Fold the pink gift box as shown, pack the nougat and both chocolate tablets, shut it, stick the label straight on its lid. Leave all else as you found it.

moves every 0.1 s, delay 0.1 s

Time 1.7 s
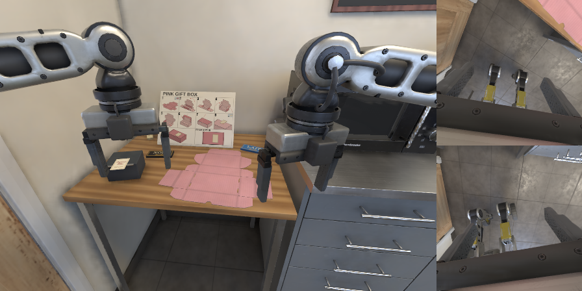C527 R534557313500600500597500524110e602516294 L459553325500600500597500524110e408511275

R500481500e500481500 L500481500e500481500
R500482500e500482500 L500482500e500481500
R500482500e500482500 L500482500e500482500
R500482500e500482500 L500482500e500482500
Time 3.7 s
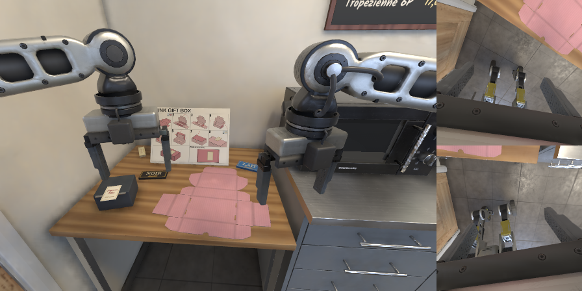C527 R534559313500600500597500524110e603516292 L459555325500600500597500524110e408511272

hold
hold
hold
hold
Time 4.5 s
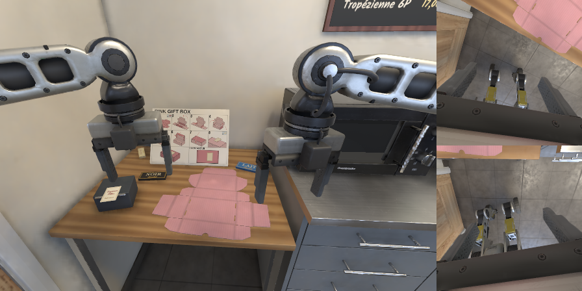C527 R532560314496600495599505514100e602516295 L461559327503600506599497513087e407512275

R477514510481532514495 L525548520524533493480
R476514512479534515500 L528551519527535492500e484536497
R476513514479535515495 L529551517529534492480
R476512515478535514500e502513501 L529548513531532494500
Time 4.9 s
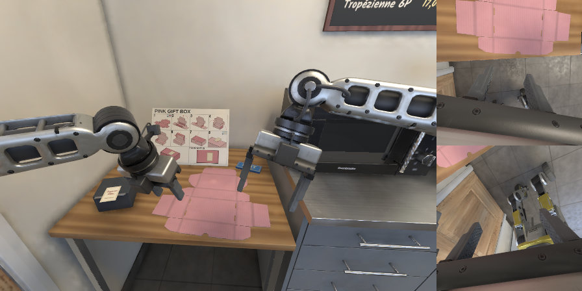C527 R522566318468591476590522463090e602523296 L472580335524590536592491462037e400526274

R477510516477534513500e503512500 L529546509531530495500
R478508518477533513500e502515501 L527542505529526496500
R478508519477532512500e503516500 L525538502528522498500
R479508520476531512500e502515500 L522534499526518500500
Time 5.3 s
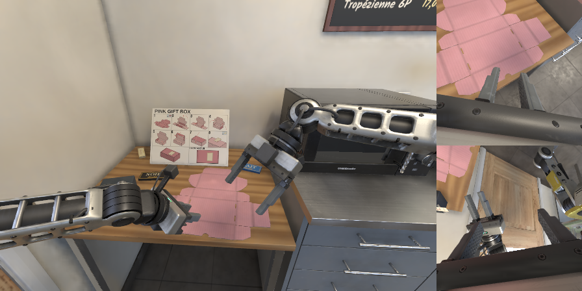C527 R512571326437572471554514417090e603529297 L484600338549567556567512427032e397545272

R481508522475531512500e503514499 L519531496524514502500
R482507523474531512500e503516499 L512528491523510503500
R483507524474530513500e502515500 L504524486523508504500
R484507524474529513500 L494522484523504508500
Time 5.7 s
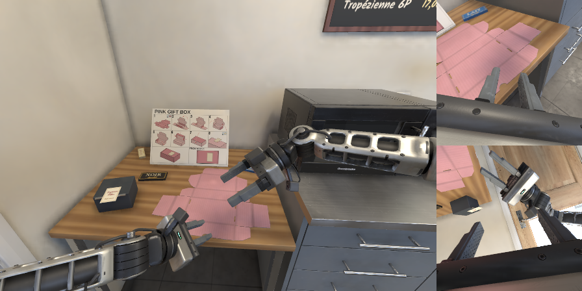C527 R503574335414549483510483402090e604536297 L491613335560546566551541424032e398567265

R486507526474530512500 L489520486523501511500
R487509527474531512500 L487520488523498514500
R488510526475529512500 L487518491521495515500
R492506516484518508500 L492510495513496510500
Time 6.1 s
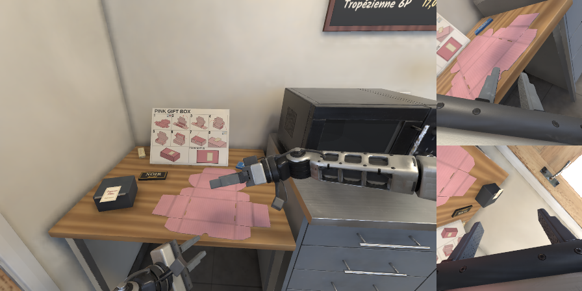C527 R497578347405530509474444421090e604542297 L486622329553532579540572443032e399586249

L498503498505498503500
R500500501500501500500
L500500500500500500500
R499500502499502501500 L499501500501499502500
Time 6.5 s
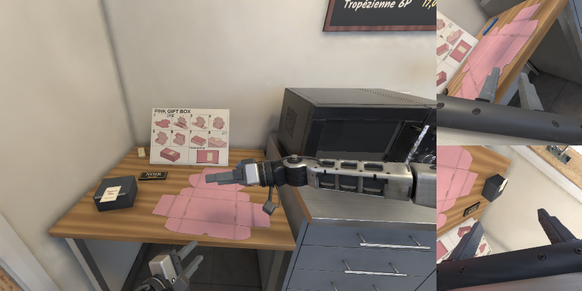C527 R496579350405527517469436430090e603545298 L485623328549529582537579451032e401592242

R496505511490513505500 L493507496509494509500
R493511522479525509500 L487513493517489518500
R493514526474530512500 L483511497521484524500
R494515526474530513500 L482504505523481526500e527519490
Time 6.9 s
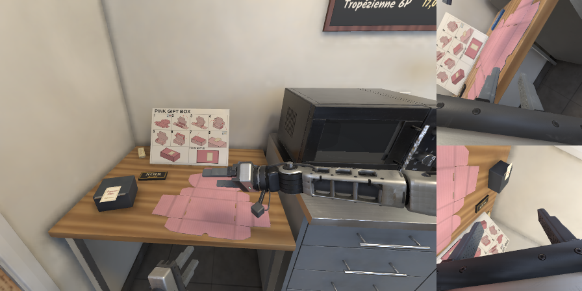C527 R494582356409524535461420454090e602548298 L481627327534522592525592469032e405596237

R497516525473529514500 L485494515521482522500e527513504
R499515524473529516500 L489487522516485516500
R501515522474529517500 L493490517509491508500
R503516520474528518500
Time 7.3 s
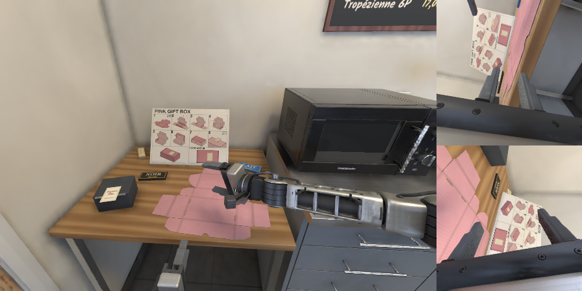C527 R492589367426525562473404507090e596561298 L475624334506501600501600499032e416603236

R504516518474527519500
R504516516475528520500
R505516514475528520500
R506516512475527520500
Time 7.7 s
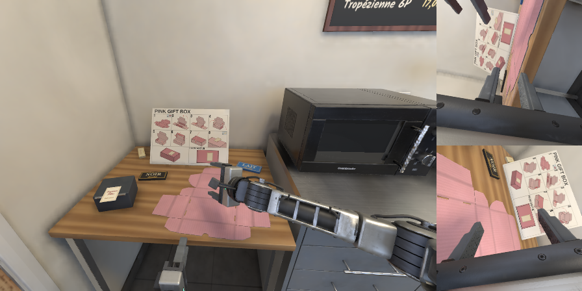C527 R494596375447535578514413548090e587575297 L475624334506500600500600500032e417603237

R507516510476527519500
R507516508476527519500
R507515506475528520500
R507516504475528520500
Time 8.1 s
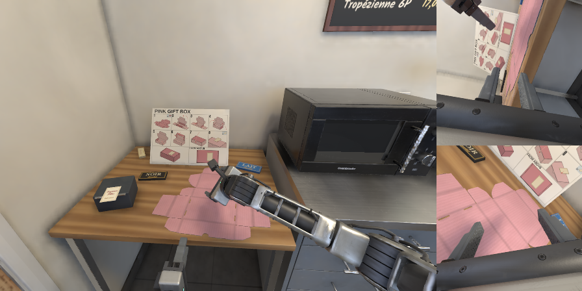C527 R497603379467552579559446560090e576583296 L475624334506500600500600500032e417603237

R508516502475528519500
R508515500476528519500
R506512498480523516500
R504510498484517511500
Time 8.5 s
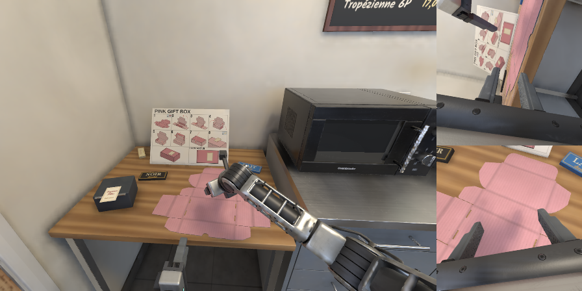C527 R500610379480572566591489540090e565587297 L475624334506500600500600500032e417603237

R502505499491509506500
hold
hold
R500513500 L500502500
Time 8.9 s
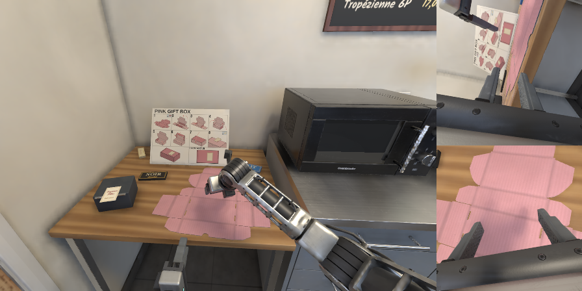C527 R501612379481578560595500530090e561587297 L475624334506500600500600500032e417603237

R500527501 L500504500
R499533501 L501505500
R499530500 L500506500
R500523499 L500507500
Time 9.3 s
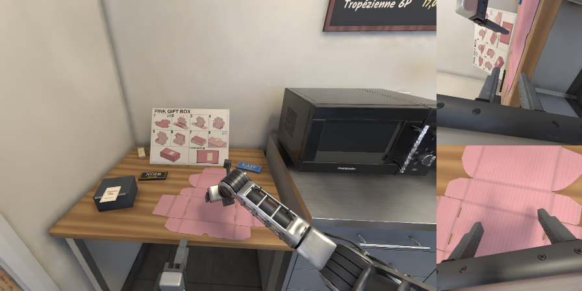C527 R501623379481578560595500530090e561590295 L475626334506500600501600500032e418603237

R500516500500501500500 L500507500
R500510500 L500507500
R500506500 L500506500
L500505500
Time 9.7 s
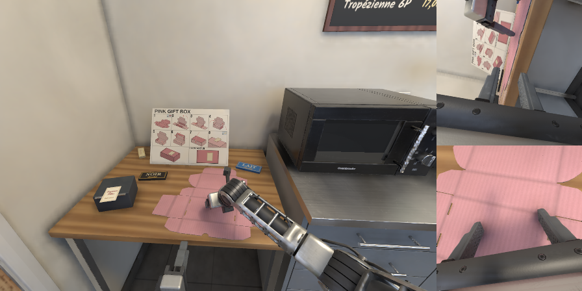C527 R501628379481577561596500529090e560592293 L475629334506500600500600500032e419604237

R500504498 L500505501
R499504491499499500500
R496504481499498500500
R494505471499498500500e511508489 L500499501
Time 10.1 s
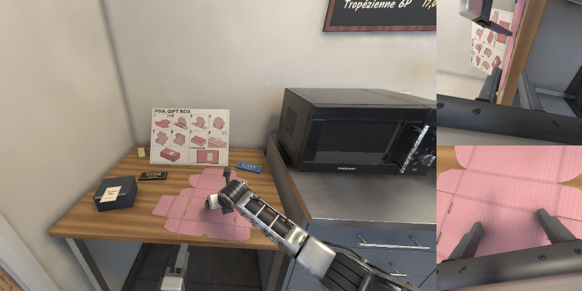C527 R500628377481577561595500530090e560592292 L475630334506500600501600500032e419604238

R493505465499497500500 L500500502
R492505463499497499500 L500500502
R492505463498497499500 L500500502
R492505462498496499500 L500500502
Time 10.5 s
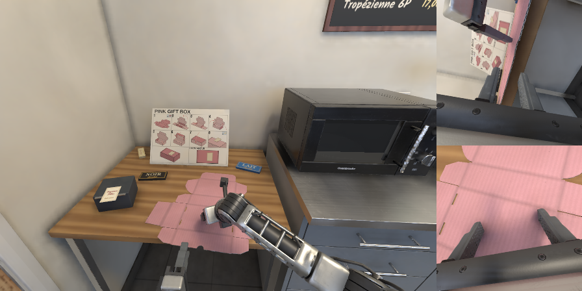C527 R497628363478577560594500534090e565596287 L475630335506500600500600500032e420604238

R493505463 L500500502
R494505468499497500500
R495505475 L500500501
R497505485498499499500
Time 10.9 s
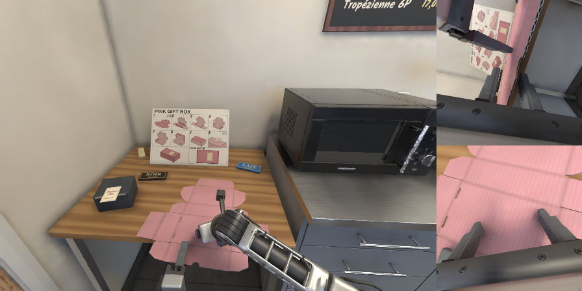C527 R494628350475576560593500538090e568600280 L475630335506500600500600500032e420604238

R499505493
R500505497498499499500
hold
R500505497
